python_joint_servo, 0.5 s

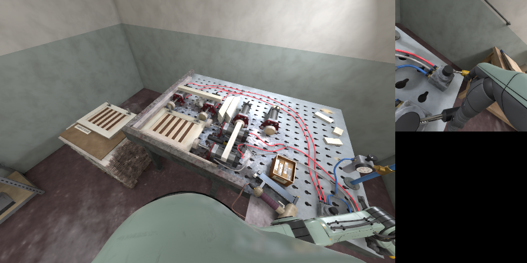R joints 98 44 49 -22 -63 39, -73 -747 870, 0 1 -100, -67 -74 -1, 83, tips 14 -10 148, 17 130 146, 8 53 89, -14 48 80. Torso joints 675. Base. Head -15 50. Camera 104 -20 1650, 62 -17 -77, -26 -97 0
arm.servo_j([1.703, 0.767, 0.849, -0.389, -1.105, 0.686])
arm.gripper.move(0.083)
arm.move_thumb(0.014, -0.010, 0.148)
arm.move_index(0.017, 0.130, 0.146)
arm.move_middle(0.008, 0.053, 0.089)
arm.move_ring(-0.014, 0.048, 0.080)
torso.move(0.675)
base.move(0.000, 0.000, 0.000)
head.move(-0.262, 0.874)

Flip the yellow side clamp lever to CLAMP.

arm.servo_j([1.705, 0.789, 0.807, -0.397, -1.078, 0.696])
arm.gripper.move(0.069)
arm.move_thumb(0.021, -0.008, 0.149)
arm.move_index(0.021, 0.124, 0.148)
